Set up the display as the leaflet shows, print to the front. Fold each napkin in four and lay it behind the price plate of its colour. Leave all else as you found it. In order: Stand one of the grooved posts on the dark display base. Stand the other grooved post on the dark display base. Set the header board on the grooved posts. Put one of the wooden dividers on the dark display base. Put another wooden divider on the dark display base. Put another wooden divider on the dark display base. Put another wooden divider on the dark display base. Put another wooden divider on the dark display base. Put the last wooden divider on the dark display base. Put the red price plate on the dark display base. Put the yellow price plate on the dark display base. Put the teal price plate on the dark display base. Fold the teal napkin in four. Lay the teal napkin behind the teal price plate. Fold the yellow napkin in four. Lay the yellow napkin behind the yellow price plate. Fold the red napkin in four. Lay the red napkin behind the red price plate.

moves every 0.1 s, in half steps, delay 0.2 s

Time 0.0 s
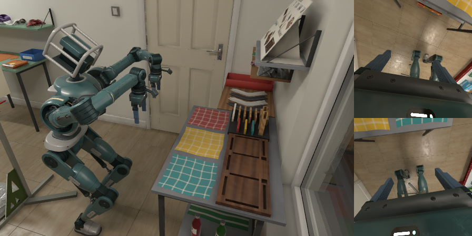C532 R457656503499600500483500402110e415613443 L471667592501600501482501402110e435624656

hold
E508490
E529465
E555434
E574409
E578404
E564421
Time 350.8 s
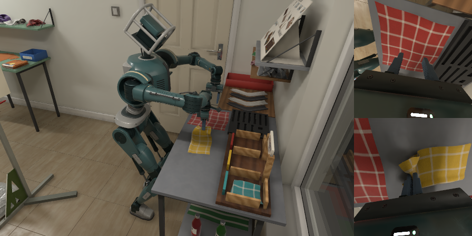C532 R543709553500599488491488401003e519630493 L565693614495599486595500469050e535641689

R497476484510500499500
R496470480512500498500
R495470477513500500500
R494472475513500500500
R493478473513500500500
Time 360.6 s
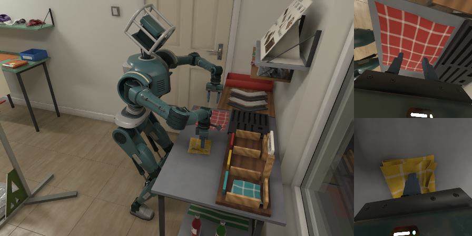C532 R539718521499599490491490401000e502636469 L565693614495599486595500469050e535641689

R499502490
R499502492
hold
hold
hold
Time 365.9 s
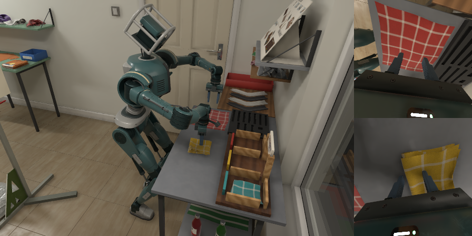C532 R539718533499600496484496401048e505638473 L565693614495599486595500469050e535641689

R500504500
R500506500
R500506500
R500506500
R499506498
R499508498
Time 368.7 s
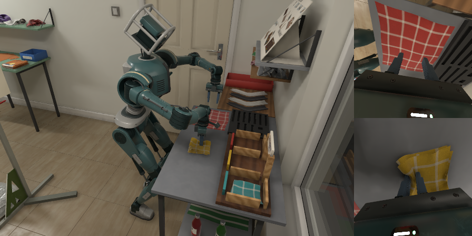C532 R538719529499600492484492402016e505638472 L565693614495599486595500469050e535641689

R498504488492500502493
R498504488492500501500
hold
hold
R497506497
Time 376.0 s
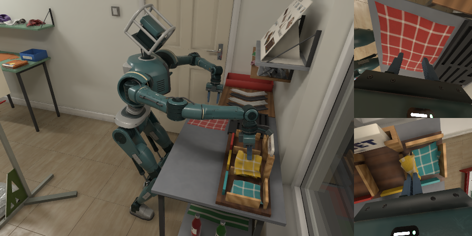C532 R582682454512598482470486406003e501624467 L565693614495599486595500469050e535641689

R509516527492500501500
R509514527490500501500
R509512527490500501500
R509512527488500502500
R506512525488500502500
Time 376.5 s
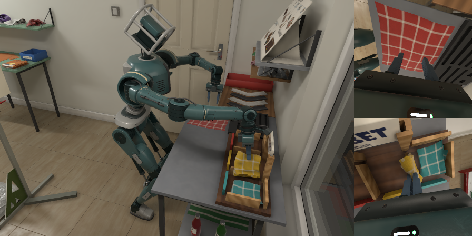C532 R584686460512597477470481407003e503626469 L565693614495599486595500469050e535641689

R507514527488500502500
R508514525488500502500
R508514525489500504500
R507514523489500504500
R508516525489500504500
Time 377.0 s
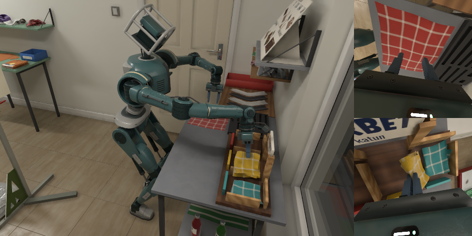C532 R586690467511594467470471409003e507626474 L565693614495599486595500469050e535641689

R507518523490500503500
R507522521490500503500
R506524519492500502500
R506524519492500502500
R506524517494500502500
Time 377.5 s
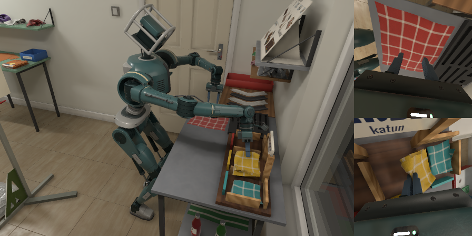C532 R588694473508590458471462412003e512629481 L565693614495599486595500469050e535641689

R506526519496500501500
R506526517498500501500
R506526517498500501500
R506526517
R506526519
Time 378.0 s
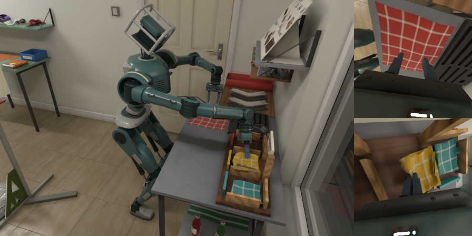C532 R589701478506589454472457414003e516632486 L565693614495599486595500469050e535641689

R509522522
R508520525
R508516525
R507512523
R506510519
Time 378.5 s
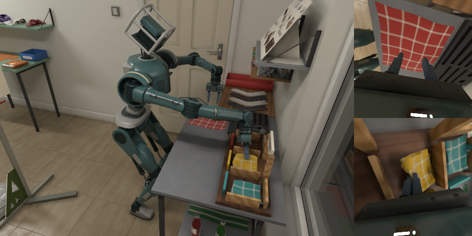C532 R591707483506588454472457414003e518637492 L565693614495599486595500469050e535641689

R504508513
hold
hold
hold
hold
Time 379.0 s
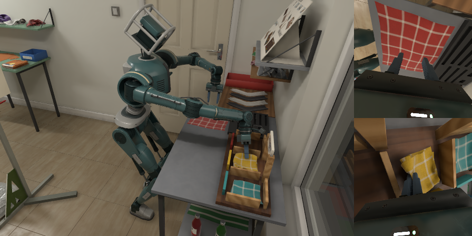C532 R593710487506588454472457414003e520639497 L565693614495599486595500469050e535641689

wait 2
R500502494
R503506489
R503508489
R502506493500500500511
R502502493
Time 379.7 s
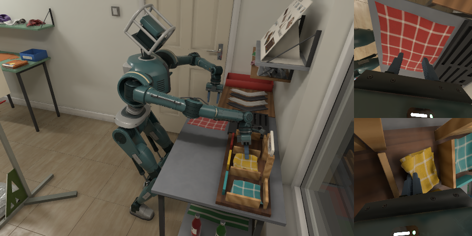C532 R593710486506588454472457414003e520639496 L565693614495599486595500469050e535641689

R499500492500500500523
R498498492
R497496490
R498496494
hold
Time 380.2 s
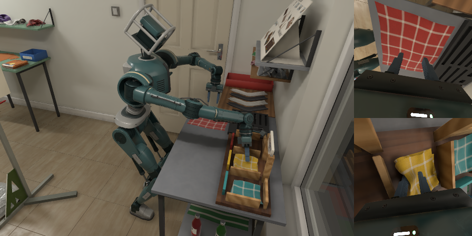C532 R593711484506588454472457414028e519639496 L565693614495599486595500469050e535641689

hold
hold
R499494503
R500488506
R499478511
R497470516
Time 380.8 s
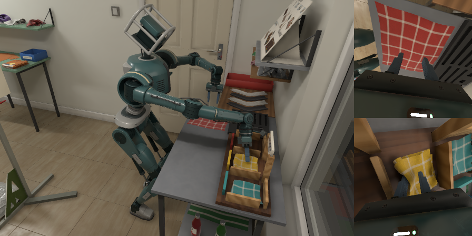C532 R592710483506588454472457414028e519639495 L565693614495599486595500469050e535641689

R491464518504500499500
R487464517508500499500
R482464514514502498500
R477464514518502498500
R473466513522500497500e473470450 Le500500500
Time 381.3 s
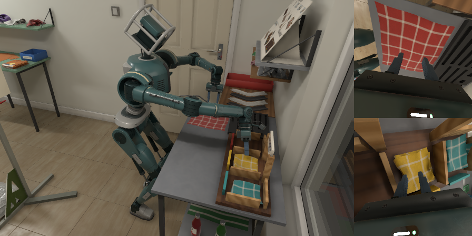C532 R591702487507590456472459413028e518633491 L565693614495599486595500469050e535641689

R473466513524500496500
R474468510522502497500
R476470510520502498500
R483478507515500500500
R489486506510500499500
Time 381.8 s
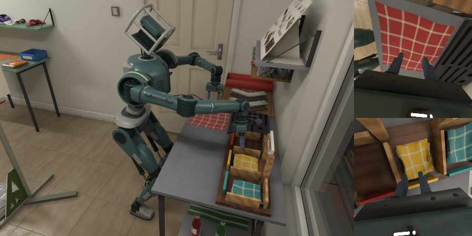C532 R585693491509596473470477407028e511627479 L565693614495599486595500469050e535641689

hold
hold
R500500500
hold
R500500500500500500540
R501504496502500499540
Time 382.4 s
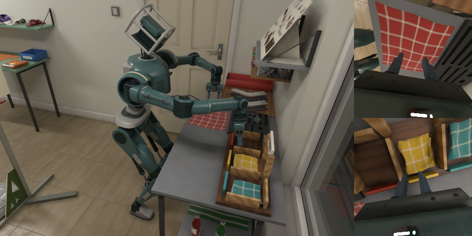C532 R582690492510598481469485406028e508625475 L565693614495599486595500469050e535641689

R501508491504500501540
R503516484506500500538
R506522479510500497500
R507524475511500496500
R507524475512500498500
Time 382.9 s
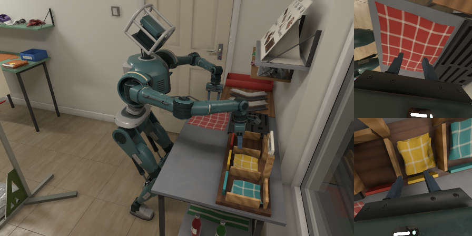C532 R582691490510598484469487406058e507627474 L565693614495599486595500469050e535641689

R505516484
hold
hold
hold
R501512491506500498500
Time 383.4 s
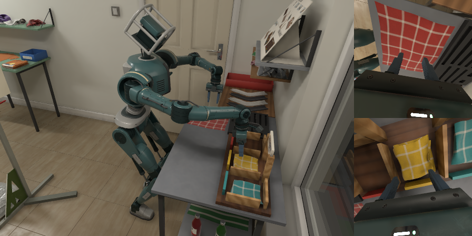C532 R583696486512599491469495405078e506630472 L565693614495599486595500469050e535641689

R503524484508500498500
R503534482508500498500
R503536489
R501538491502500499500
R501540496
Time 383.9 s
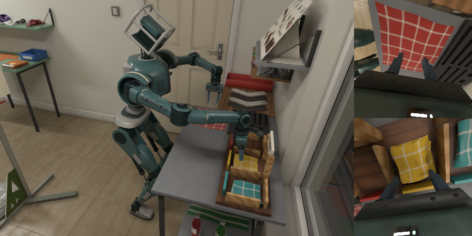C532 R584701483513599495469500405078e505633471 L565693614495599486595500469050e535641689

R499538498
R500536500
R500526500
R500516500
R500508500
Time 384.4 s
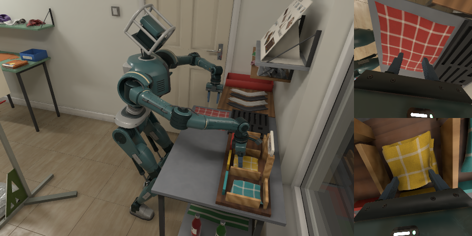C532 R584711482513599496469500405078e505638472 L565693614495599486595500469050e535641689

hold
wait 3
R500502500
R500504500
R500506500
R502506499
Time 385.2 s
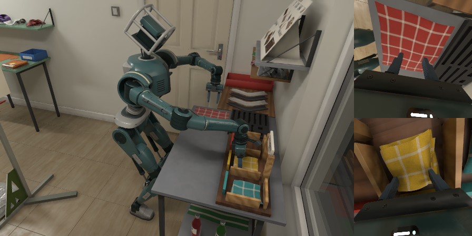C532 R584712482513599496469500405078e505639473 L565693614495599486595500469050e535641689

hold
R500502500
R500502500
R500504500
hold
R500504500
hold
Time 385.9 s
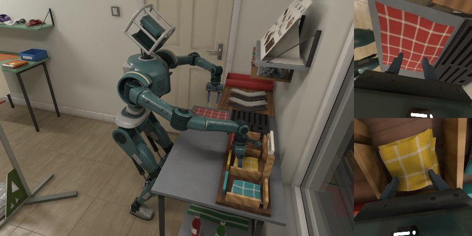C532 R584714482513599496469500405078e505640473 L565693614495599486595500469050e535641689

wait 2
R500494500
R498484501
R496466501
R493450504
R486444509
R478446516
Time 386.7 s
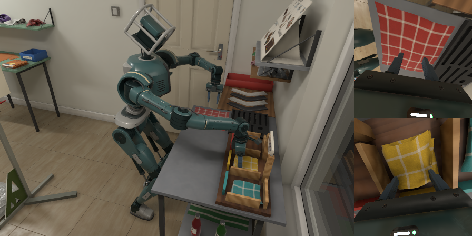C532 R583709482513599496469500405078e505638472 L565693614495599486595500469050e535641689

R469452522
R464456526
R462460527
R462464527
R471472522
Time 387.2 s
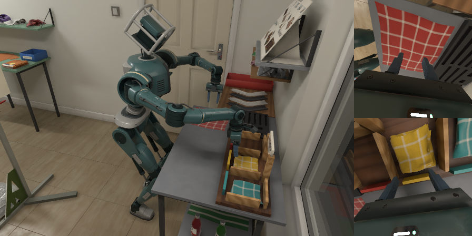C532 R576696488513599496469500405078e500631466 L565693614495599486595500469050e535641689

R483482512
R494492506
hold
hold
hold
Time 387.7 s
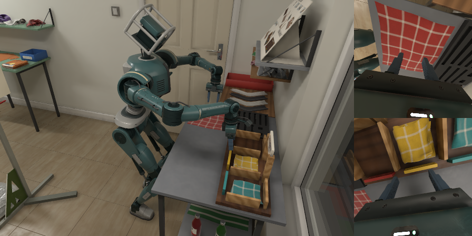C532 R571690491513599496469500405078e496627463 L565693614495599486595500469050e535641689

hold
B500503500
B500510500
B500517500
B500523500
B500528500
B499532500
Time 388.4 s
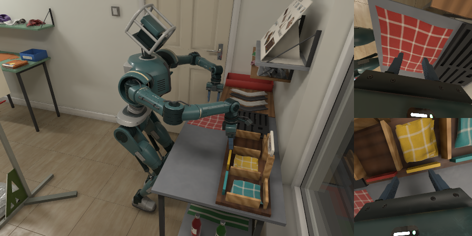C532 R572690495513599496469500405078e498627467 L566693618495599486595500469050e536641693

B499535500
R498500501 B499536500
B500535499
B500533499
B500529500
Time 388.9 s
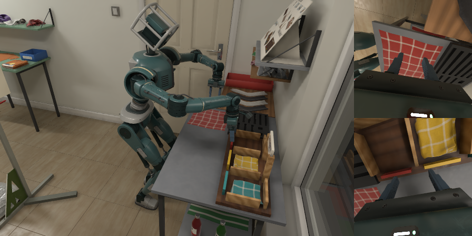C532 R577690511513599496469500405078e502627483 L571693634495599486595500469050e541641709

B500525500
B500519500
B500513500
B500506500
hold
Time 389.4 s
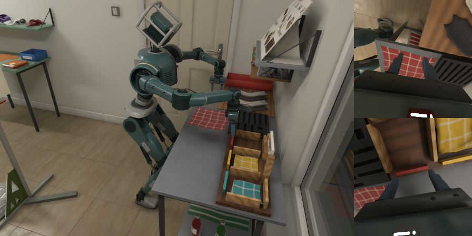C532 R582690525513599496469500405078e507628497 L576693648495599486595500469050e545641722

hold
R497502505500504500472 L499500498
R492502515501510502500 L499502498
R486504528503520503500 L498504494
R483504537503528503500 L497504490
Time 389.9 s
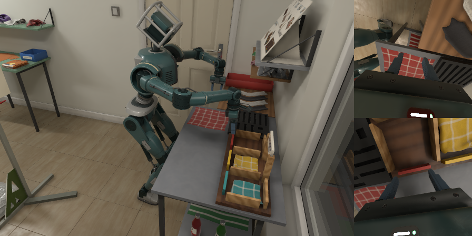C532 R582690526513599496468500405074e507628498 L576693649495599486595500469050e546641724

R479506545503532503500 L496506489
R477506547506534504500 L496508487
R477508547506536504500 L494510483
R477506547506536504500 L493510479
R476506548504536505500 L493512477
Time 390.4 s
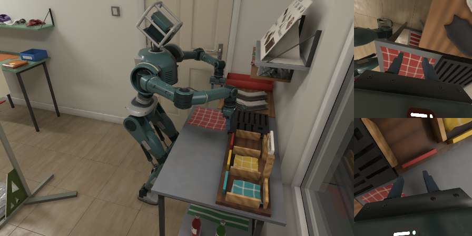C532 R577692536509599496446501416050e509628500 L575695646495599486595500469050e547642722

R476506548504536505500 L492512475
R477506547506536504500 L490512476
R477506547506536504500 L491512473
R478506549506536504500 L491514473
R477508547506536504500 L492514475
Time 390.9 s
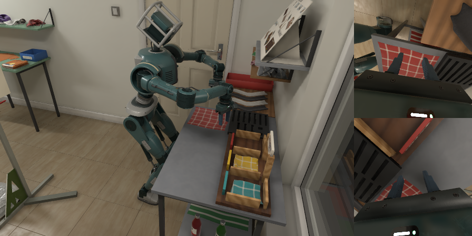C532 R571693548504600497422501438050e512629502 L573698640495599486595500469050e550645718

R476508543506536504500 L493514477
R476510542505536503500 L493516477
R476512537507534502500 L493518479
R478514535509534501500 L494518481
R476516531509536501500 L494520483
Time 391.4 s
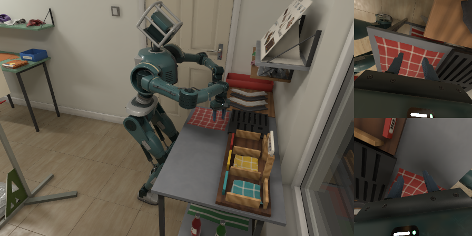C532 R565695560500600501406500467050e515631505 L571701634495599486595500469050e553648714

R476516531509536501500e497508497 L494522483
R476516531509536501500 L496524487
R479514532509534501500 L496524487
R479514532509534501500 L497522490
R477516533509534501500 L498522492
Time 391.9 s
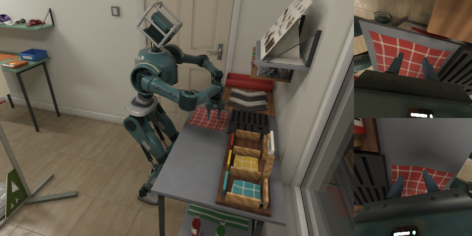C532 R559699569501600508400501498050e515634505 L570707629495599486595500469050e555652710

R478524528507532502500 L498522494
R481532525506526500500 L499518496
R486544521504516501500 L499514498
R489552518503510501500 L499510498
R491546511 L499508498
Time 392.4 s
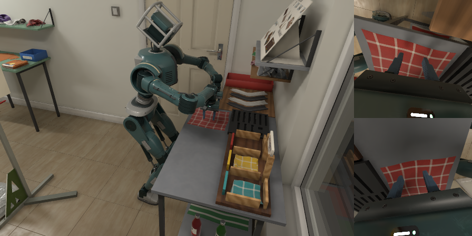C532 R553705577503599514404499527050e514639505 L569713627495599485595500469050e555654708

R496530506 L499504498
R499514503
R498506501
L500500500
hold
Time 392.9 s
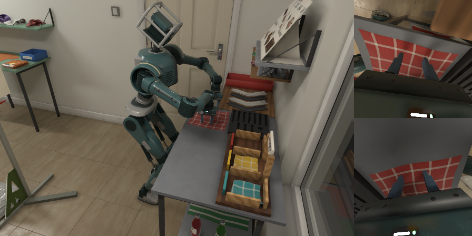C532 R552714579503599514405498531050e515644507 L569714627495599485595500469050e555655708

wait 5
R503504501 L500504500
R504510501 L498508501
R503512501 L498512501
R500510500 L500512500
R500506500
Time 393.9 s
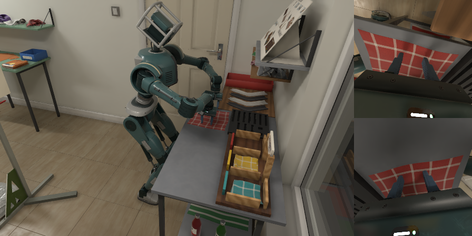C532 R552715580503599514405499531050e515645508 L569715627495599485595500469050e555655708

hold
hold
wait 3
R500504500 L500504500
R500506500 L500506500
R501508502 L500508500
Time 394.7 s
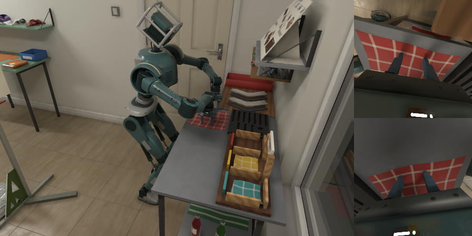C532 R552717580503599514405499531050e515645508 L569717627495599485595500469050e555656708

R501506502 L499508498
R501506502 L499508498
R500506500 L499506498
R500508500 L499508498
R500508500
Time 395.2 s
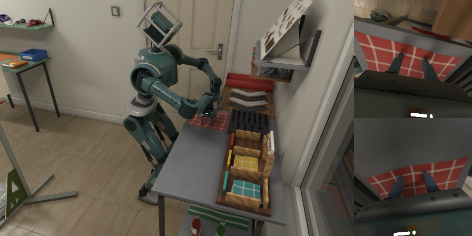C532 R552719580503599514405499531050e515646508 L569718627496599485595500469050e554657707

L500508500500500500500
hold
hold
L499506498
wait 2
R500506500500500500490 L500506500500500500490
R500506500500500500490 L500506500501500502490
L500506500501500502494
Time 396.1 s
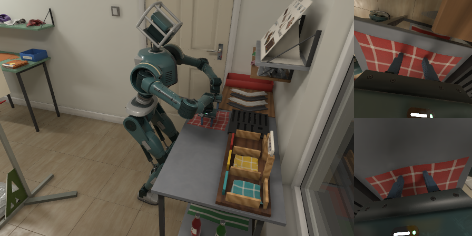C532 R552719580504599514405499531050e515647508 L569718627496599486595499469050e554657707

R500504500501500502503 L500506500500500500504
R500504500501500502495 L498506501500500500497
R500506500500500500490
R498506501500500500497
R498506501501500502503
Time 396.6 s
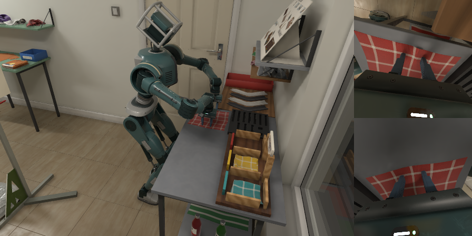C532 R552719580503599514405499531040e515647509 L569718627496599486595499469040e555657707

R498506501501500502496 L498506501501500502492
hold
hold
L498508501
R497506499500500500492 L498508501500500500494
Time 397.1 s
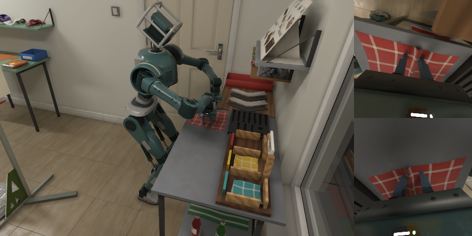C532 R552719580504599514405499531031e515647509 L569718627496599486595499469030e555657707

L498506501
hold
R500506500501500502500
R500506500501500502495 L498506501501500502494
hold
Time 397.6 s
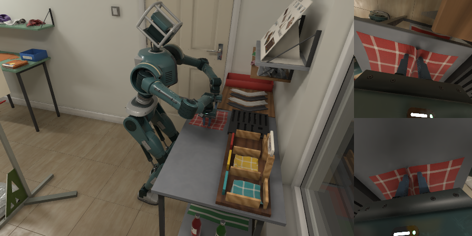C532 R552719580504599514405499531024e515647508 L569718627497599486595499469024e555657707

R497506499 L500508500
hold
R497506499500500500493 L498506501500500500493
hold
hold
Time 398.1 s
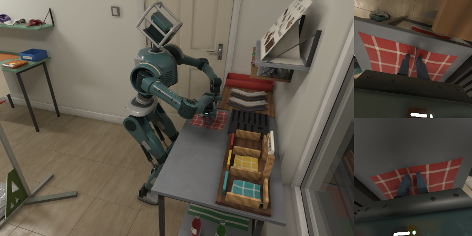C532 R552719580504599515405499531015e515647508 L569718627496599486595499469014e555657707

hold
R498506501501500502494 L498508501501498502494
R498508501501500502494 L498506501501498502494
R496506501
L496508501
hold
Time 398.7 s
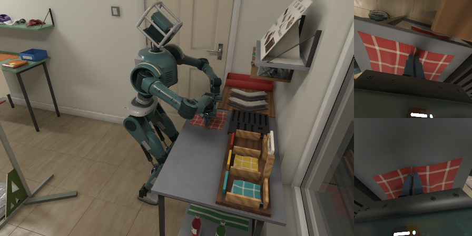C532 R552719580504599515405499531005e515647508 L569718626497599486595499470003e555657707

hold
hold
L496506501
hold
hold
hold
L496508501
hold
hold
hold
R496508501 L496506501
hold
R496506501
hold
L496508501
hold
hold
L496506501
hold
hold
hold
L496508501
hold
hold
hold
L496506501
hold
hold
hold
L496508501
hold
hold
hold
L496506501
hold
hold
hold
L496508501
hold
hold
hold
L496506501
hold
hold
hold
L496508501
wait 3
R496500501 L496502501
R498494501 L496494501499502503500
R500480500500498500495 L498480501499502503495
R504466499 L502466499
R505458496 L506460498501500502500
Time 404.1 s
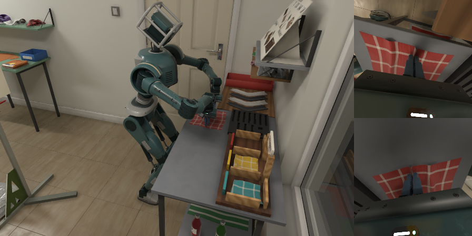C532 R552718580503599515405499531004e515647508 L569718627496599485595500469002e555657707

R509458495 L508458498
R511458496 L510458497
R513458496 L511456496
R515460495 L511458496
R515460495 L511458496
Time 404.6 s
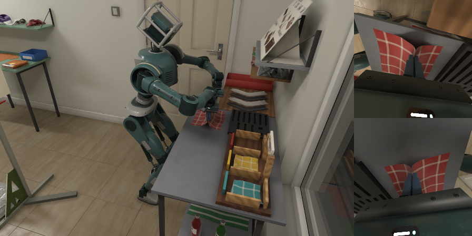C532 R554707579504599515405499530002e515641507 L571707626495599486595501469002e556653707

R515460495 L511460494
R517460493497500499500 L512460492
R515462487 L513462487
R513464483500500500500 L515464482
R516466478 L516466478
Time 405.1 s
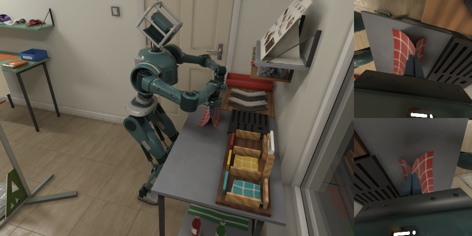C532 R558696578504599514405500530002e516636507 L574696624495599486595501469002e559649705

R517468474 L515468474
R514470472 L512470473
R512472471 L512474471
R508482468 L506482467
R505490463 L503490463
